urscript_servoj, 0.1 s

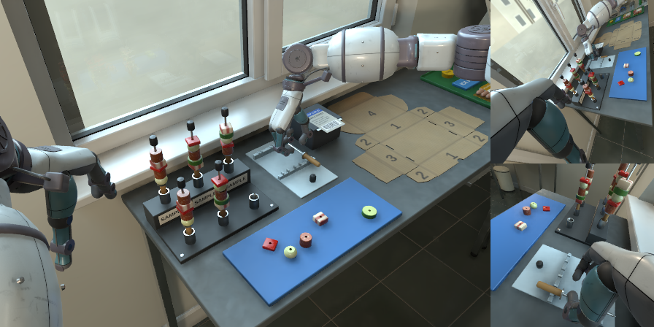R joints 106 47 -86 76 109 -77 -46, 760 -272 845, -30 -17 -94, 21 95 -24, 12, tips 24 35 133, 26 81 135, 9 55 93. L joints 95 67 -43 99 102 -83 -27, 694 384 1117, 0 0 -100, -54 84 0, 119, tips 22 14 152, 30 -130 154, 6 -130 154. Torso joints 414. Base. Camera 207 548 1576, 53 -57 -62, -75 -66 -3
servoj([1.8500, 0.8117, -1.4978, 1.3241, 1.9047, -1.3417, -0.8115]) # right
rq_move(229) # right
set_thumb([0.024, 0.035, 0.133]) # right
set_index([0.026, 0.081, 0.135]) # right
set_middle([0.009, 0.055, 0.093]) # right
servoj([1.6522, 1.1739, -0.7485, 1.7364, 1.7832, -1.4458, -0.4773]) # left
rq_move(0) # left
set_thumb([0.022, 0.014, 0.152]) # left
set_index([0.030, -0.130, 0.154]) # left
set_middle([0.006, -0.130, 0.154]) # left
set_torso([0.414])
set_base([0.000, 0.000, 0.0000])

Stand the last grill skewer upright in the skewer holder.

servoj([1.8495, 0.8070, -1.4979, 1.3138, 1.9027, -1.3537, -0.8293]) # right
set_index([0.025, 0.081, 0.135]) # right
set_base([0.000, 0.000, 0.0001])
